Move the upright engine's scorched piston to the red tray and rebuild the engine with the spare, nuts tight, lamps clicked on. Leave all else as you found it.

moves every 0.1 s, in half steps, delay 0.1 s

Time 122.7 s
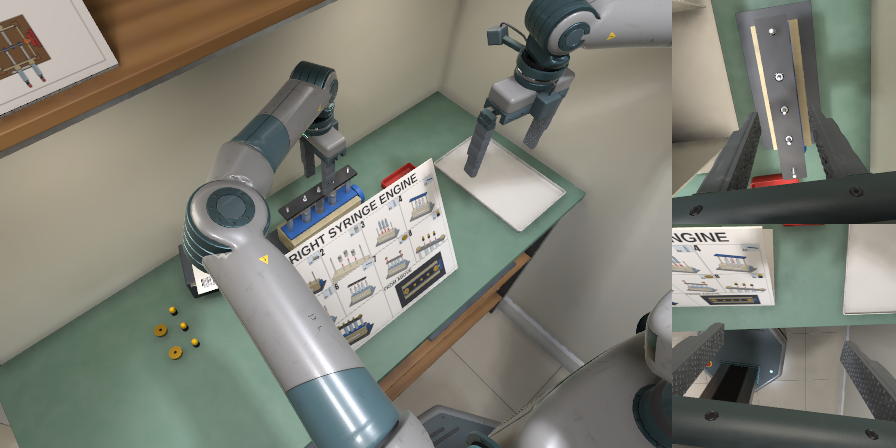C556 R573655390500600500587500550128e655602401 L488699410500600500435500576053e463622329

L500542497
L500528497
hold
hold
L500500497501500501475
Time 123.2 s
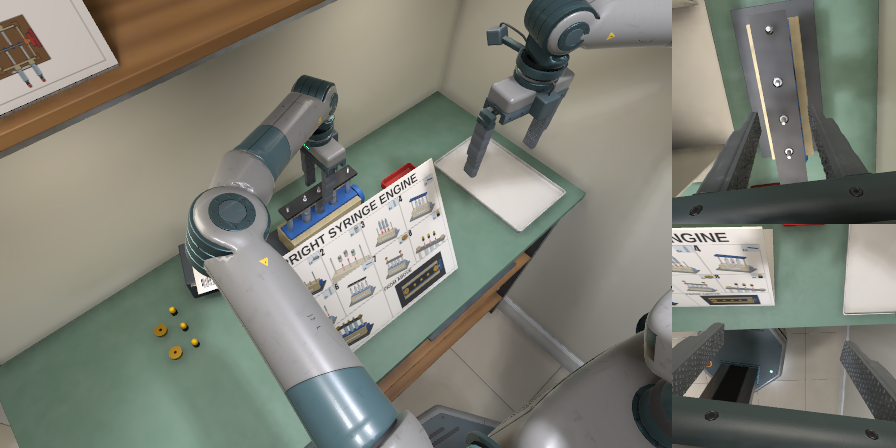C556 R573655390500600500587500550128e655602401 L488706410500600500435500576053e463626329

hold
L500498497
hold
hold
L500498497500500500491
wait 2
L499482496
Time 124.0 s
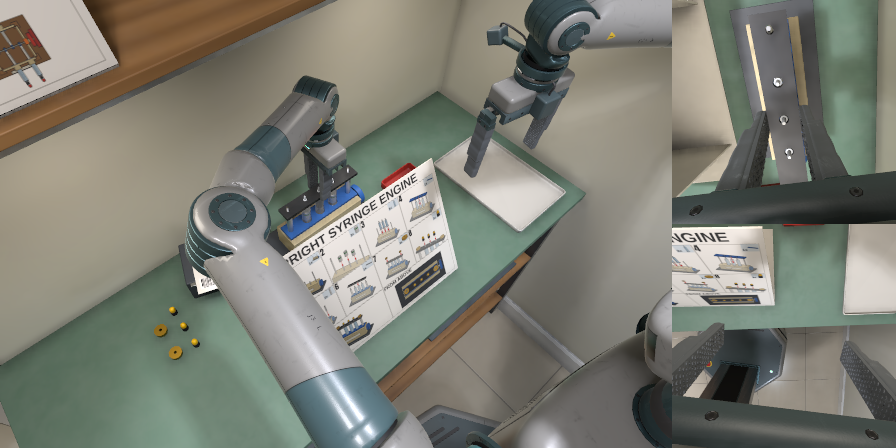C556 R573655390500600500587500550128e655602401 L488706410500600500435499576034e463626329

L499462496
L499440496e508468497
L497428492
L484438479
L469456463
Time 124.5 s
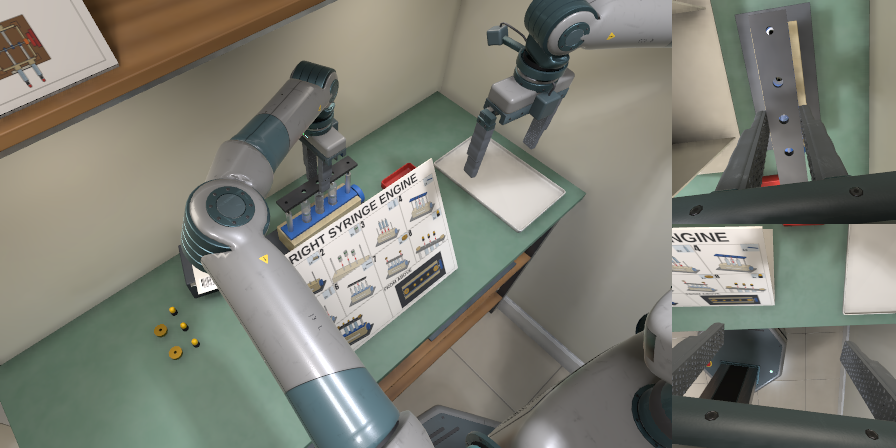C556 R573655390500600500587500550128e655602401 L488696410499600501435499576034e463621328

L446480441
L429492424
L418498410
L413500403
L410500400e427498408
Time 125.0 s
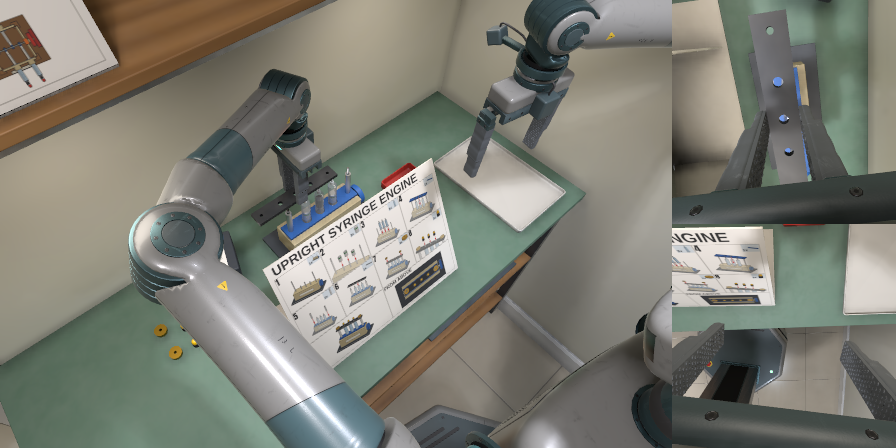C556 R572655390500600500587500550128e655602401 L472693394499600501435499576034e448617312

L409500401e435500410
L409500401e439502406
L410502400e443508404
L412504401e449512404
L412510401e453516403
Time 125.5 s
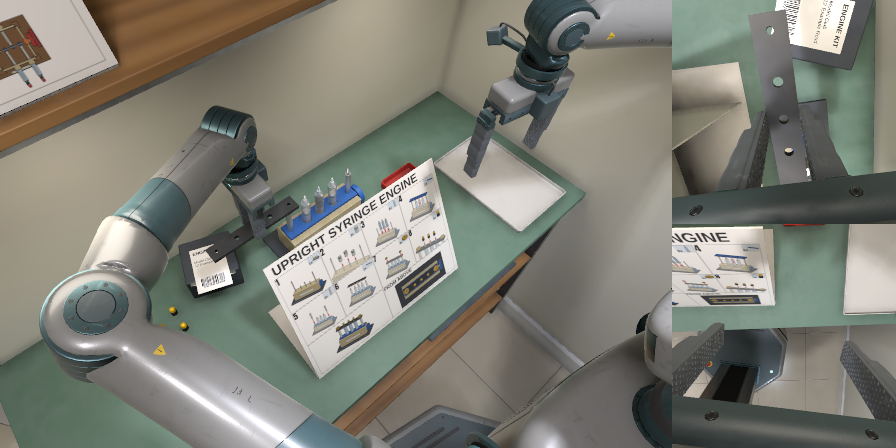C556 R572655390500600500587500550128e655602401 L452693372500600501435499576034e433617289

L413524406e459524408
L416540408e463532412
L422558414e469536421
L429568415
L442574411
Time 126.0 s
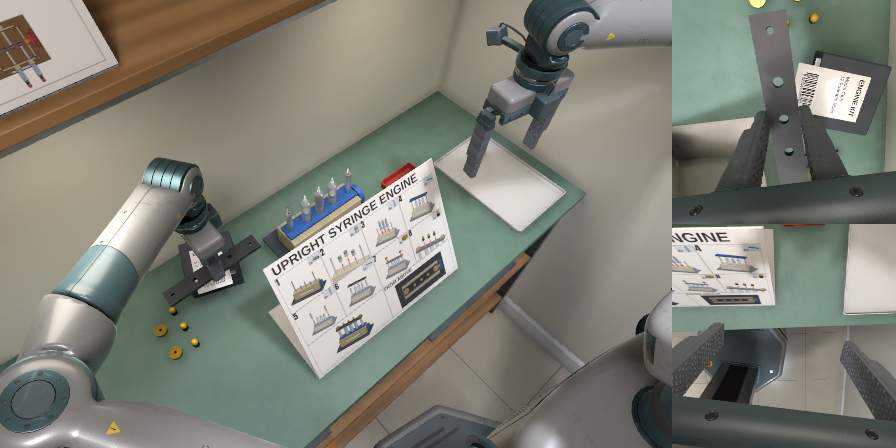C556 R572655390500600500587500550128e655602401 L436701355500600501435499576034e426622272

L457574404
L481572397
L502568393
L521562397
L528562404
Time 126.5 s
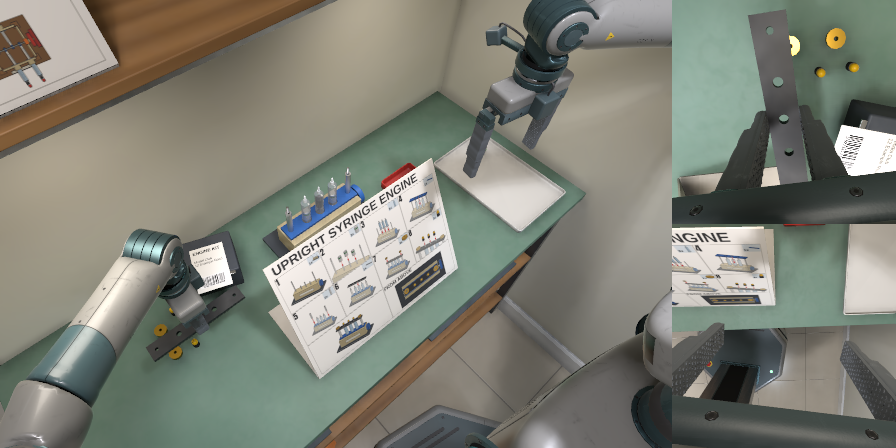C556 R572655390500600500587500550128e655602401 L429718333499600501435499576034e421631252

L527568425e498526451
L521578448499500499500
L514588472
L507590487
L503572497
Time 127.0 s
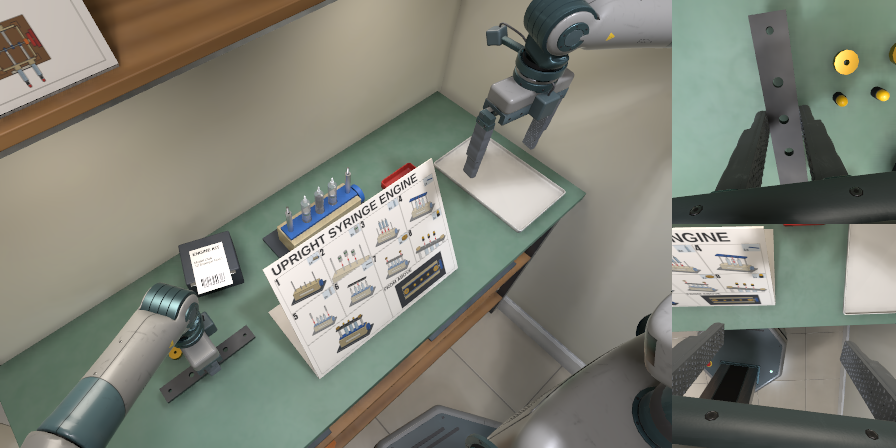C556 R572655390500600500587500550128e655602401 L434737320500600500435500576034e421639242

L501548499
L501522499
hold
hold
hold
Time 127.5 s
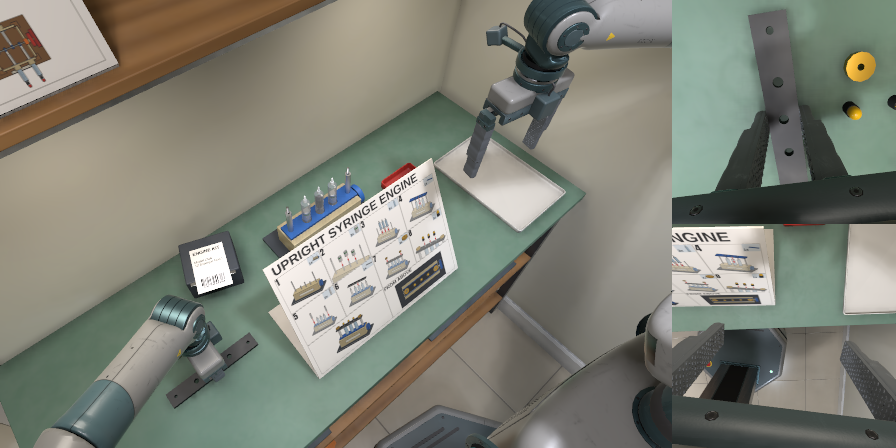C556 R572655390500600500587500550128e655602401 L434743320500600500435499576034e420642243

L501502499500500500519
hold
hold
hold
L503494500
L503480500
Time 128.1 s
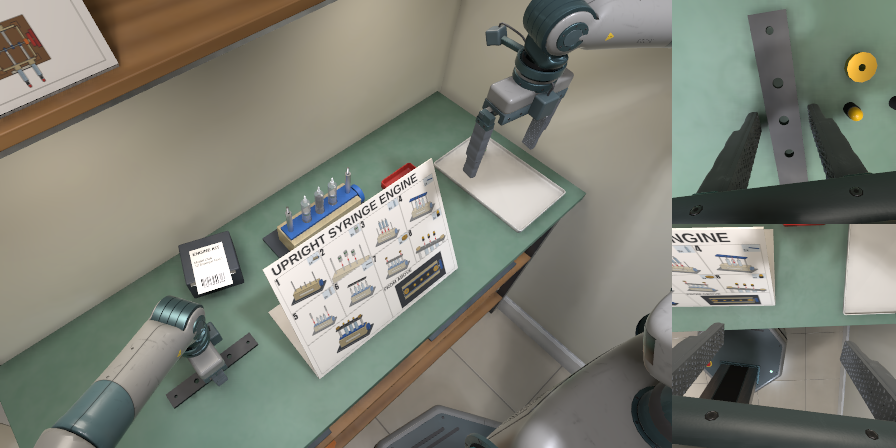C556 R572655390500600500587500550128e655602401 L433744320500600500435500576053e420642243

L501460501
L497438511
L493424524500500500480e501468516
L486416548
L479414569
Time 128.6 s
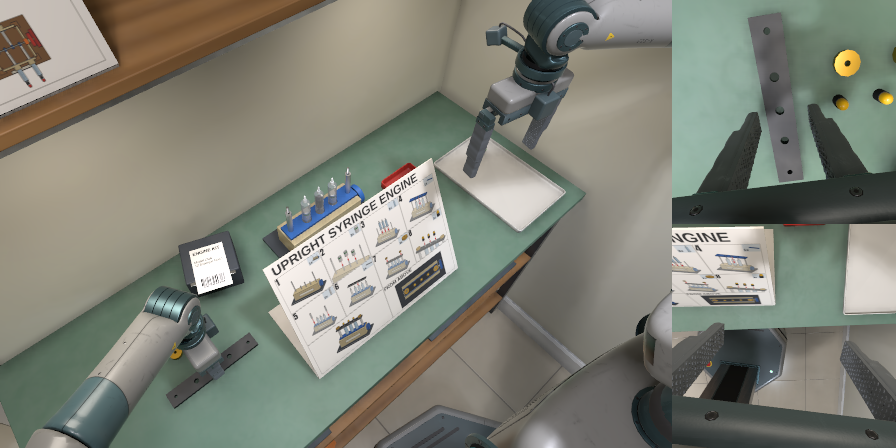C556 R572655390500600500587500550128e655602401 L433733323500600501435499576033e421637244

L478412588
L485412598
L503414602
L523420602e519460603
L546428602e524458606
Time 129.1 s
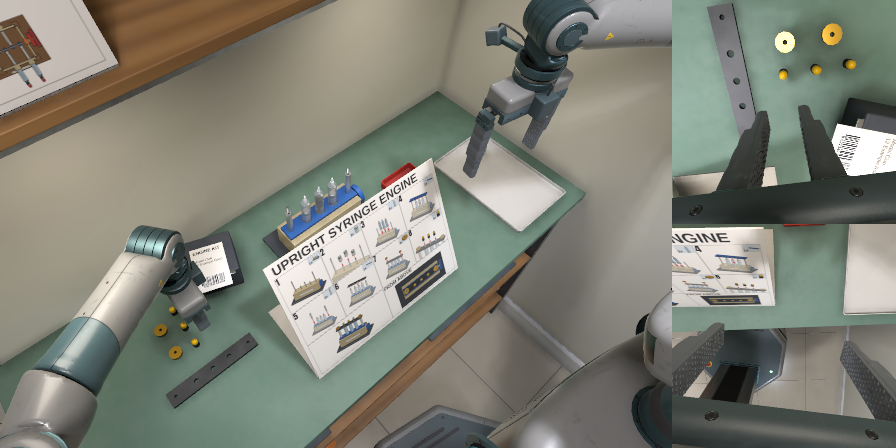C556 R572655390500600500587500550128e655602401 L429716340500600500435500576033e422631257

L564438600e530462609
L578446597e534468607
L584450597e540470607
L585452596e544474606
L587456594e550476606
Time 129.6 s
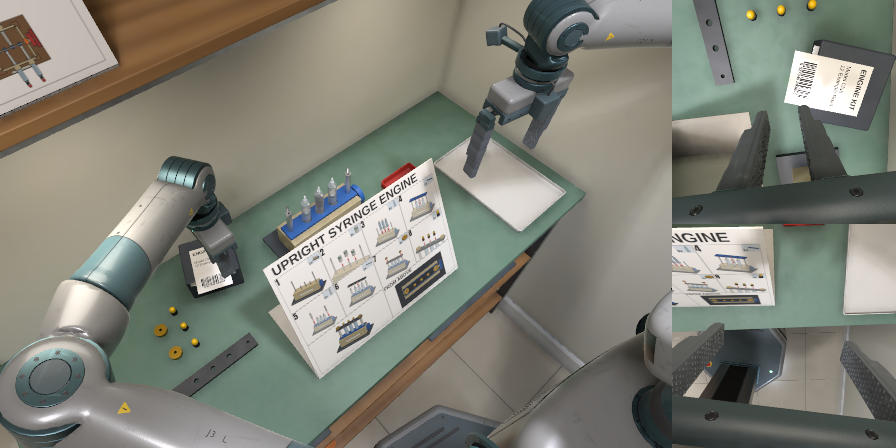C556 R572655390500600500587500550128e655602401 L444702365500600500435500576033e430621284

L588464596e556482606
L590472597e560488604
L590488597e566498607
L584502592
L570508575
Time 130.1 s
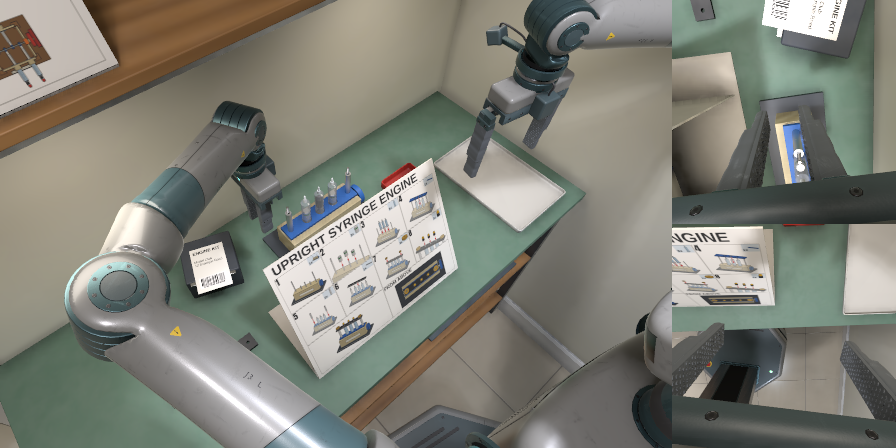C556 R572655390500600500587500550128e655602401 L463696386500600500435500576033e443618307

L550508552
L527504527
hold
hold
hold
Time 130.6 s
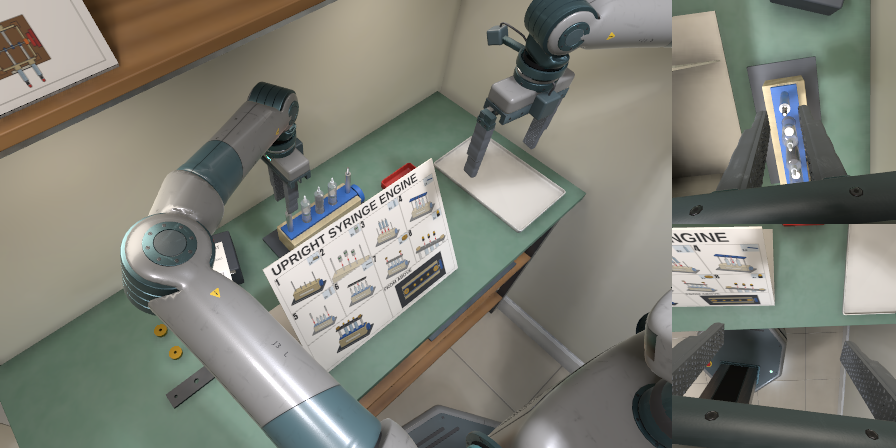C556 R573655390500600500587500550128e655602401 L471698396499600500435500576033e449619314

hold
hold
hold
L501510499
L501522499
L501546499
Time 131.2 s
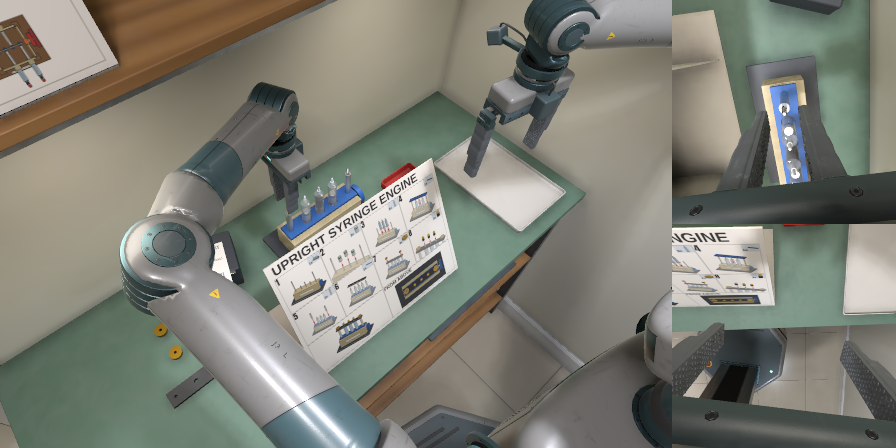C556 R572655390500600500587500550128e655602401 L471699396500600500435500576033e448620314

L499566499
L499580499
L500580497
L500564497
L500546497
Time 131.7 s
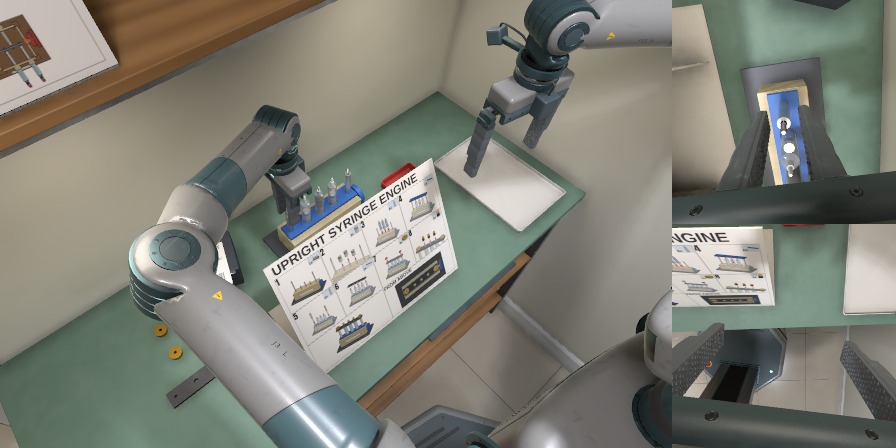C556 R572655390500600500587500550128e655602401 L471714396500600500435500576033e448629316

L501524499
hold
hold
L500498497500500500475
hold
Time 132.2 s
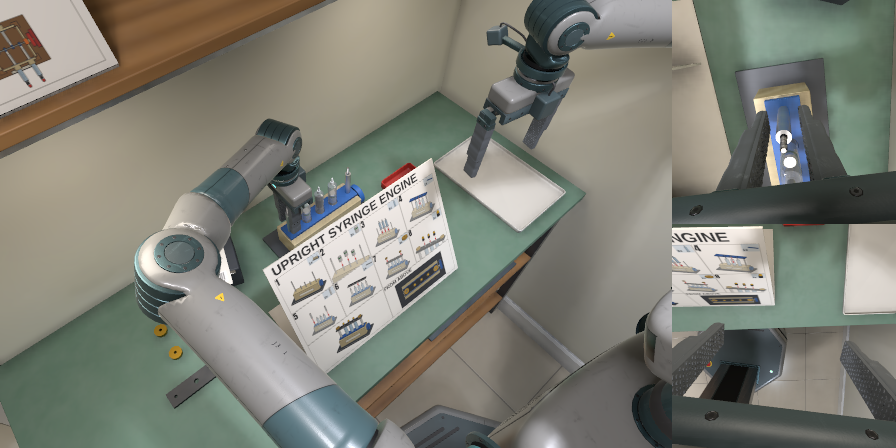C556 R572655390500600500587500550128e655602401 L471718396500600500435500576033e448631316

hold
hold
L500498497
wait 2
L500482497e504488501
L500462497
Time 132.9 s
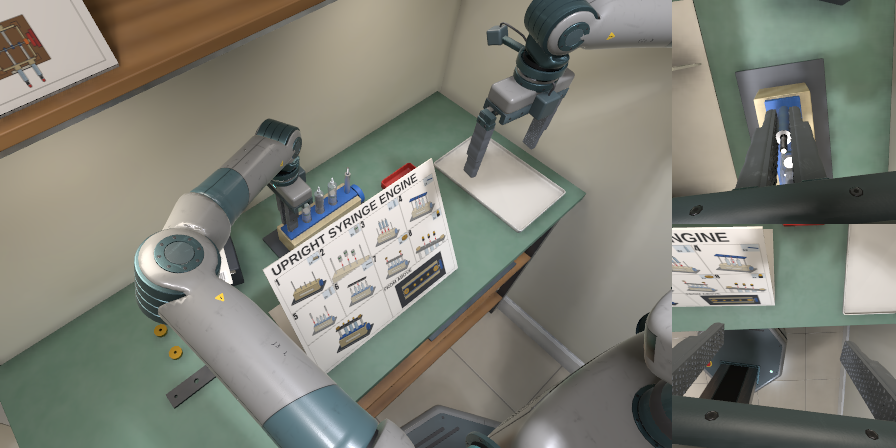C556 R572655390500600500587500550128e655602401 L471718396500600500435500576013e448630316

L500426497
L500398497
L501380499
L500380497
L494400489
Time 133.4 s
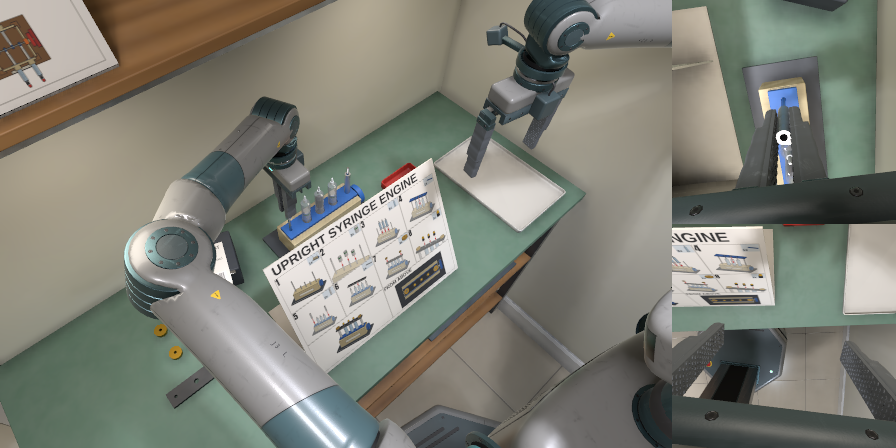C556 R572655390500600500587500550128e655602401 L471700396500600500435500576013e448620314

L484428479
L466460461
L450484445e466488449
L432504424
L422518411
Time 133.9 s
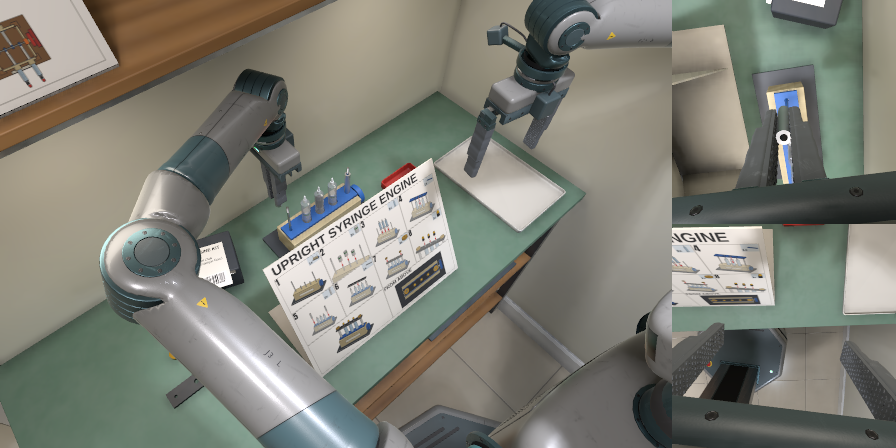C556 R573655390500600500587500550128e655602401 L465689389499600500435499576013e443614304

L416530406
L415542407
L418550410
L418554410
L420554410e461532417
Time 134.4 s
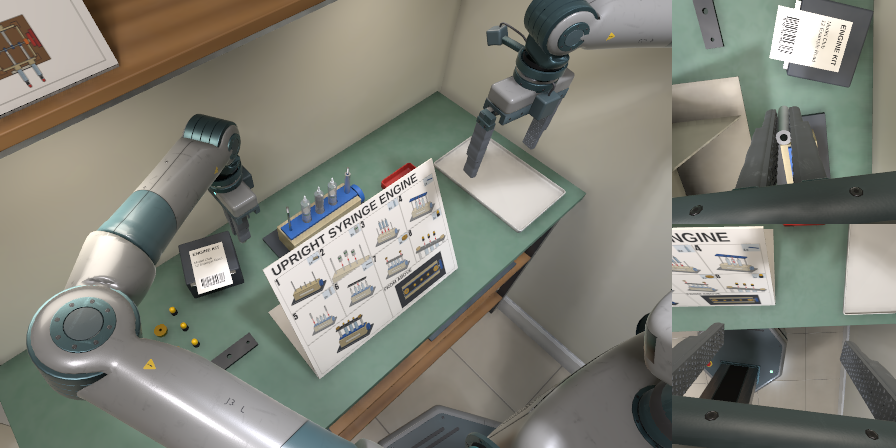C556 R572655390500600500587500550128e655602401 L448695372500600501435499576013e432619288

L420554410e466532415
L420554410e470532417
L420554410e473538417
L419556411e477538421
L419554411e481538422
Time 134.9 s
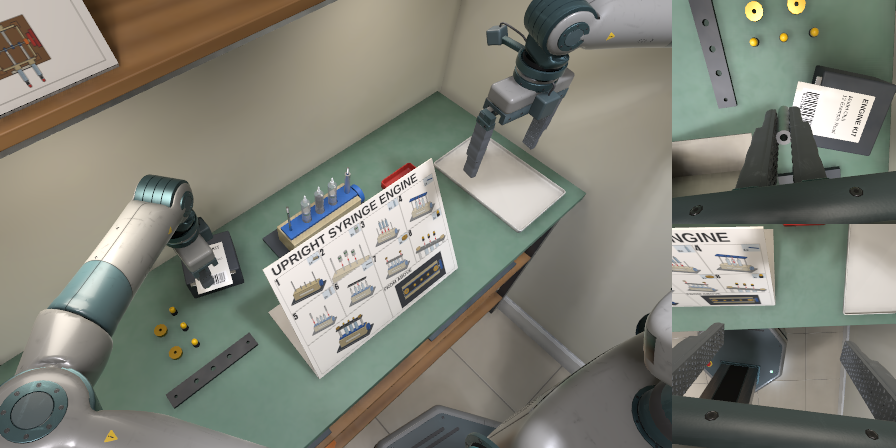C556 R572655390500600500587500550128e655602401 L430708352500600500435500576013e424626268

L419554411e486534424
L420554410e490530428
L422554411
L425554414
L436550428
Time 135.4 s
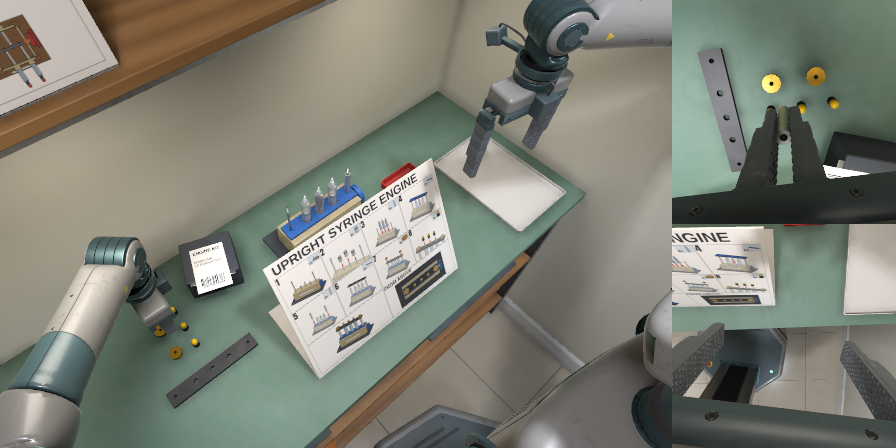C556 R572655390500600500587500550128e655602401 L411722331500600500435500576013e421635247

L450550442
L469556463
L484564482
L496556493
L501540499
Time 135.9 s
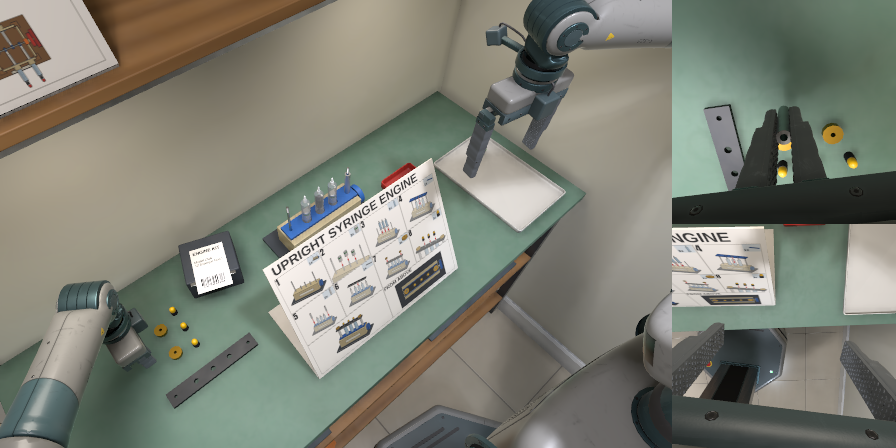C556 R572655390500600500587500550128e655602401 L402735321500600500435500576013e421641243

L503520500
hold
hold
hold
hold
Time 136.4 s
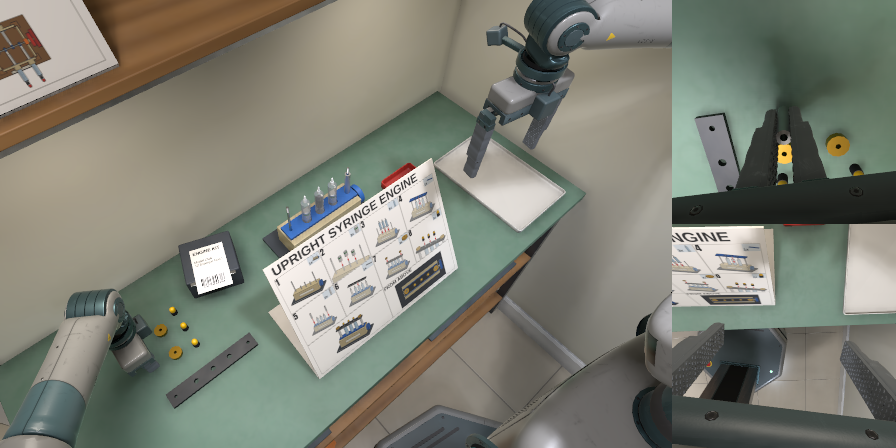C556 R572655390500600500587500550128e655602401 L402738321500600500435500576013e420642243

L501502499500500500520
hold
hold
hold
L504486499
